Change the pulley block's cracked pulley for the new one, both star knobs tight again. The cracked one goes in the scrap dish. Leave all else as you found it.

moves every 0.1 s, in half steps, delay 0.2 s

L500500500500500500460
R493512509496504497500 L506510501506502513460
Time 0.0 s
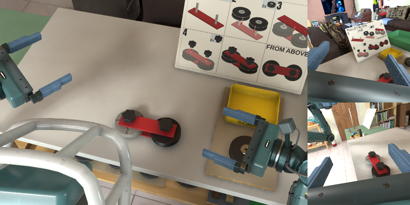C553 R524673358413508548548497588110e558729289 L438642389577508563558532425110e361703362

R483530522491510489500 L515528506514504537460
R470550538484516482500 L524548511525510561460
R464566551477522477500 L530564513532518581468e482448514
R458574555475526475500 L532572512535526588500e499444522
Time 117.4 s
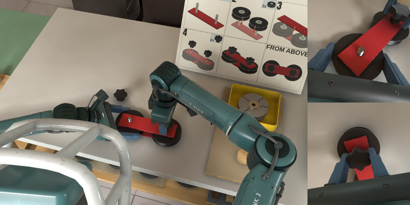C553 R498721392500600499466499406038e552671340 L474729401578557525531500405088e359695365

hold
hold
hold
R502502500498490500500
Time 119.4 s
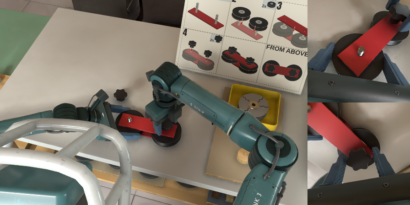C553 R498721393500600500560501580051e552670340 L474729401578557525531500405088e359695365

R500502500500378498500
R498500500500378498500
R500500500502378500500
R500500500502376500500
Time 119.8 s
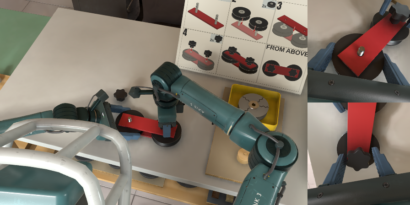C553 R498722392500600500477500597051e552670340 L474729401578557525531500405088e359695365

R500500500500378500500
R500500500500378498500
R500500500500378498500
R500500500500386500483
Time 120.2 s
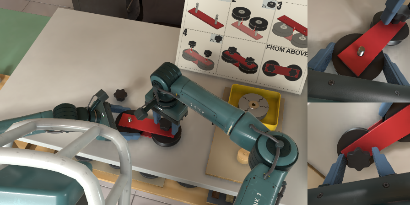C553 R498721392499600500410499544051e552670340 L474729401578557525531500405088e359695365

R500500502500426500500
R500500502500470500500
hold
R500500500
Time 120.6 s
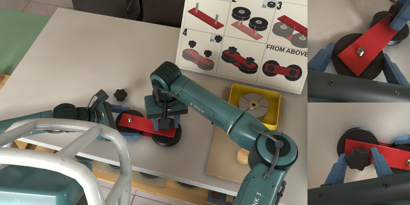C553 R498721392500600500402499480039e552670340 L474729401578557525531500405088e359695365

hold
R500500500500508500495
R500500500500550500500
R500500500500594500500
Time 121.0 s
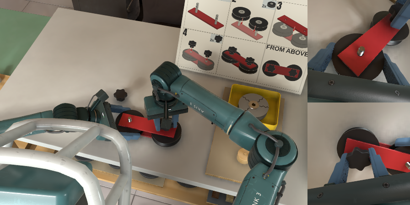C553 R498721392500600500402500481039e552670340 L474729401578557525531500405088e359695365

R500500500500616500500
R500500500500620500500
R500500500500622502500e502492500
R500500500500622502500
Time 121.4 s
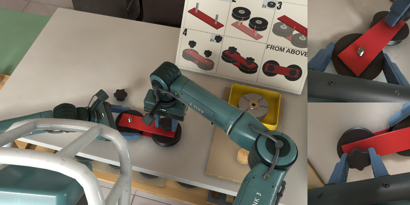C553 R498721392500600500415500553039e552670340 L474729401578557525531500405088e359695365

R500500500498622502500
R498500500498622502500
R498500500500622502500
R498500500500622500500
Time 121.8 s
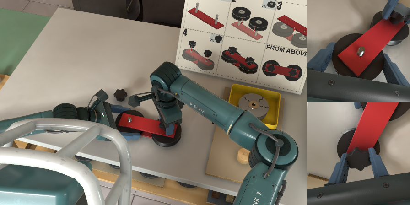C553 R498721392500600500487500599039e552669340 L474729401578557525531500405088e359695365

R498500500500622502500
R498500502500622502500
R498500502500622502500
R498500502500622502500
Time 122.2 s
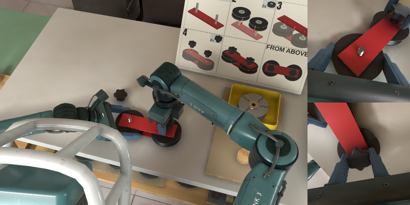C553 R498722392500600500568500574038e552669340 L474729401578557525531500405088e359695365

R500500502500622502500
R500500502500622502500
R500500502498622502500
R500500502498624502500
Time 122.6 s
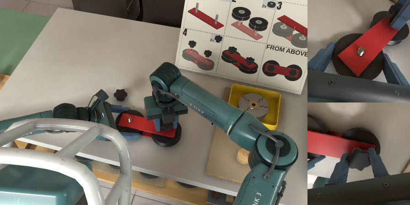C553 R498722392500600500600500496038e552670340 L474729401578557525531500405088e359695365

R500500502500624502500
R500500502500622502500
R500500502500622502500
R500500502500622502500
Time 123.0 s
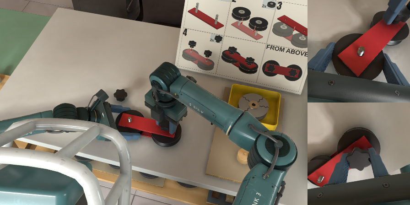C553 R498722392500600500561500421038e552670340 L474729401578557525531500405088e359695365

R500500502500622502500
R500500502500616502500
R500500500500574502500
R500500500500528502500
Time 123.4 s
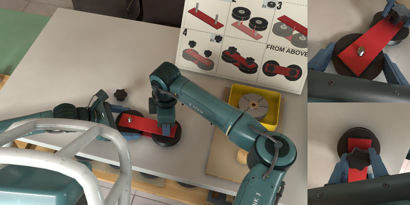C553 R498722392500600500480500402038e552671340 L474729401578557525531500405088e359695365

hold
hold
R500500500500500500513
hold
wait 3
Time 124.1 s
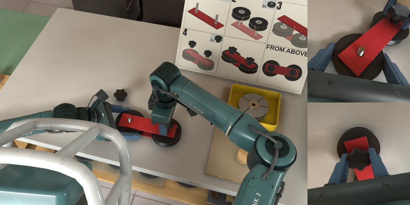C553 R498722392500600500468500405038e552671340 L474729401578557525531500405088e359695365

hold
R500500500500492500500
R500502500500452500500
R500502500500408500500
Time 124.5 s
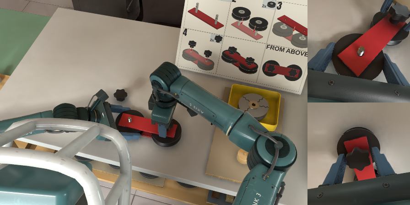C553 R498722392500600500468500405051e552671340 L474729401578557525531500405088e359695365

R502500502502384500500
R500500502502378500500
R500500500502378500500
R500500500500378498500
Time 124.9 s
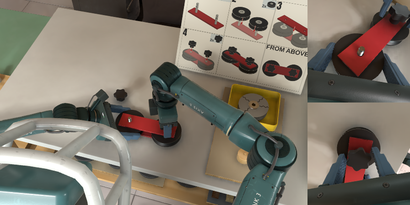C553 R498722392500600500532500405051e552671340 L474729401578557525531500405088e359695365

R500500500500378498500
R500500500500378500500
R500500500500376500500
R500500500502378500500
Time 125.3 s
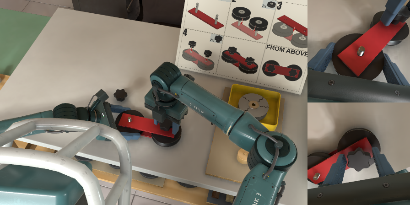C553 R498722392500600500593500464051e552670340 L474729401578557525531500405088e359695365

R498500500502378500500
R500500500500378500500
R500500500500378500500
R500500500500378500500
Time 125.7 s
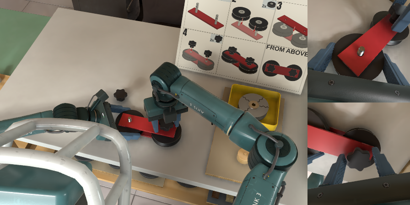C553 R498722392500600500587500549051e552670340 L474729401578557525531500405088e359695365

R500500500502376500500
R500500502502376500500
R500502500502378498500
R500502500500378498500
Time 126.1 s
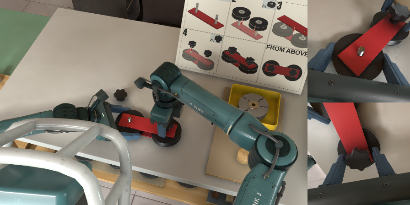C553 R498722392499600500518500598051e552670340 L474729401578557525531500405088e359695365

R500500500500378500500
R500500502500378500500
R500500500500378500500
R500500500500378498500
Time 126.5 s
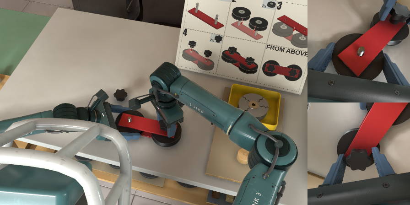C553 R498722392499600500437500577051e552670340 L474729401578557525531500405088e359695365

R500500500502378500500
R500500500502384500483
R502500500500428500500
R500500500500472498500
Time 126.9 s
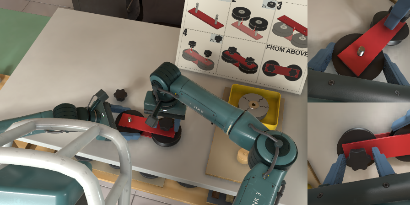C553 R498722392499600500400499501050e552670340 L474729401578557525531500405088e359695365

hold
R500500502500508500500
R500500502500550500495
R500500502500594500500
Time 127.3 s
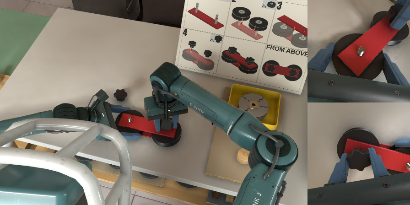C553 R498722392500600500402500479039e552669340 L474729401578557525531500405088e359695365

R500500500500618502500
R500500500500622502500
R500500500498622502500
R500500500498622502500
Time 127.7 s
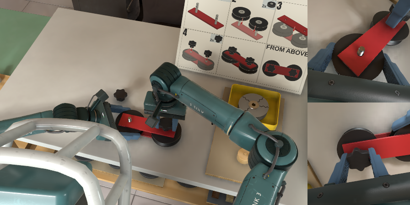C553 R498722392500600500410500543038e552670340 L474729401578557525531500405088e359695365

R500500500500624502500e502492500
R500500500500624502500
R500500500498624502500
R500500500500624502500
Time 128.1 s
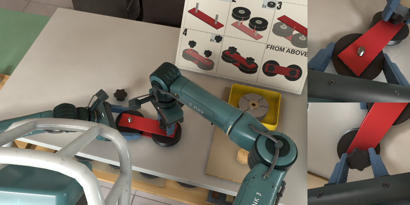C553 R498722392500600500476500597038e552669340 L474729401578557525531500405088e359695365

R500500500500624502500
R500500500498624502500
R500500500500622502500
R500500500500622502500
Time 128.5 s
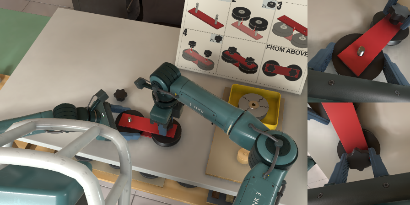C553 R498722392500600500559500581038e552669340 L474729401578557525531500405088e359695365

R500500500498622502500
R500500500498624502500
R500500500498622502500
R500500500500622502500
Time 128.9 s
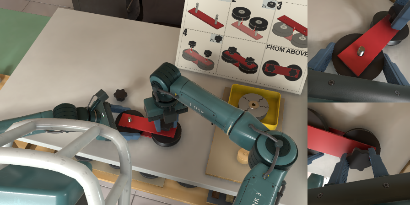C553 R498722392500600500600500506038e552670340 L474729401578557525531500405088e359695365

R500500500500624502500
R500500500500624502500
R500500500500622502500
R500500500500622502500
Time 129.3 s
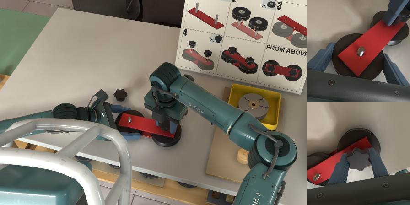C553 R498722392501600500568500427038e552670340 L474729401578557525531500405088e359695365

R500500500500624502500
R500500500500616502500
R500500500500574502500
hold
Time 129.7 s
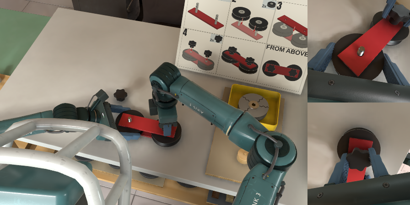C553 R498722392500600500488500401038e552671340 L474729401578557525531500405088e359695365

hold
hold
R500500500500500502513
hold
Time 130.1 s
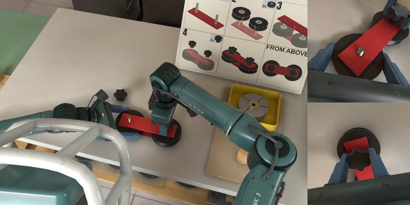C553 R498722392500600500466500406038e552671340 L474729401578557525531500405088e359695365

hold
R498500502500500500500
R498500502500474500500
R500500500502428500500
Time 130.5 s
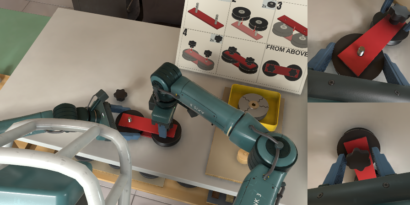C553 R498722392500600500466500406051e552671340 L474729401578557525531500405088e359695365

R500500500502392500500
R500500500500378498500
R500500500500378498500
R500502500500376500500
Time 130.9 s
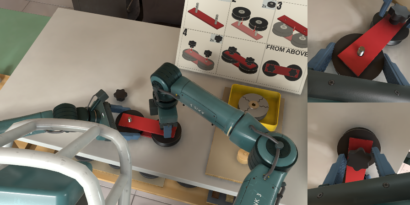C553 R498722392500600500530500405051e552671340 L474729401578557525531500405088e359695365

R500502500502376500500
R500500500502376500500
R500500500500378500500
R500500500500380500500
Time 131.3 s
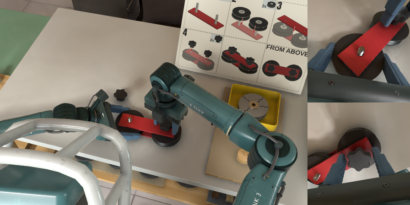C553 R498722392500600500593500463051e552670340 L474729401578557525531500405088e359695365

R500500500502380500500
R500500500502378500500
R500500502500376498500
R500500502500378498500
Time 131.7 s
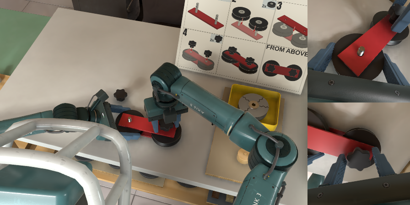C553 R498722392499600500588500548051e552670340 L474729401578557525531500405088e359695365

R500500500502378500500
R500502500502378500500
R500500500500376500500
R500500500500378498500
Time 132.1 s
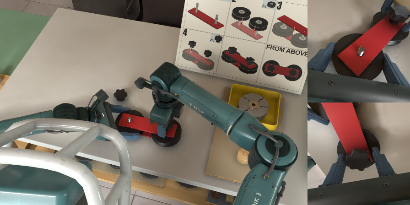C553 R498722392500600500520500598051e552670340 L474729401578557525531500405088e359695365

R500500500500378500500
R500500500500378500500
R500500500500378500500
R500500500502378500500
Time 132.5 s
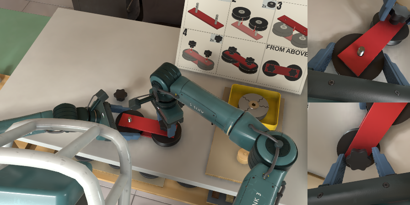C553 R498722392499600500437500578051e552670340 L474729401578557525531500405088e359695365

R500500500502378500500
R500500502502378498500
R500500502500404498478
R500500500500450500500
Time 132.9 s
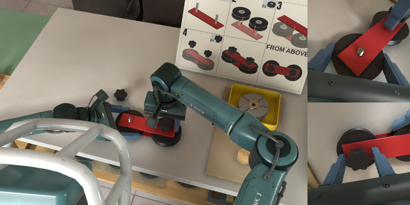C553 R498722392499600500400499502051e552670340 L474729401578557525531500405088e359695365

R500500500500486500500
hold
hold
hold
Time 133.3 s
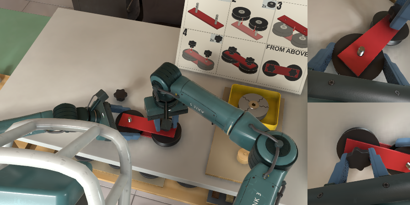C553 R498722392500600500402500479038e552670340 L474729401578557525531500405088e359695365

R500500500500526500500
R500500500500572500500
R500502500500606500500
R500502500498618500500
R500502500498618502500
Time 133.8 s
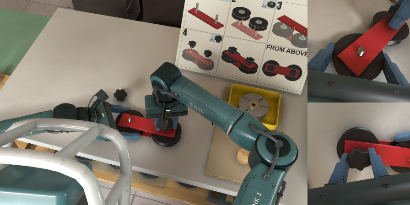C553 R498722392500600500401500512038e552670340 L474729401578557525531500405088e359695365

R500502500500618502500
R500502500498618502500
R498502500498618502500e500496500
R498502500500620502500
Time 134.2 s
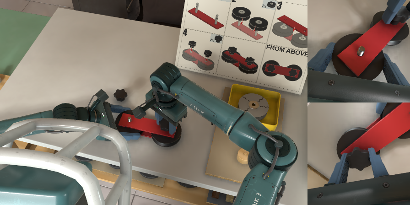C553 R498722392500600500443500582038e552670340 L474729401578557525531500405088e359695365

R498502500500620502500
R498502500500620502500
R498502500500620502500
R498502502500618502500
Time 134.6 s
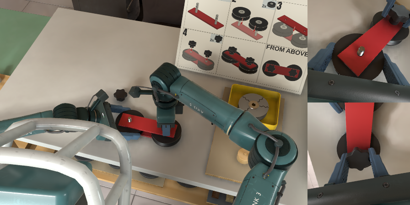C553 R498722392501600500525500597038e552669340 L474729401578557525531500405088e359695365

R498502502500618502500
R498502502500608502500
R498502502500590502500
R498500502502570502500
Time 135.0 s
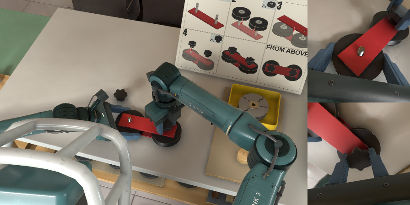C553 R498722392501600499589500546038e552670340 L474729401578557525531500405088e359695365

R500500502502558502500
R500500502502548502500
R500500502500540502500
R500500502500534502500
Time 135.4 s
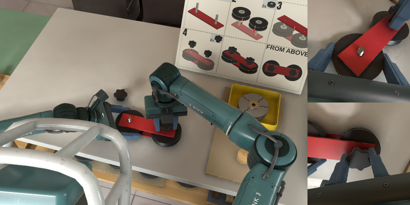C553 R498722392501600499600499498038e552670340 L474729401578557525531500405088e359695365

R500500502502528502500
R500500502502524502500
R500500502500524502500
R500500502500526502500
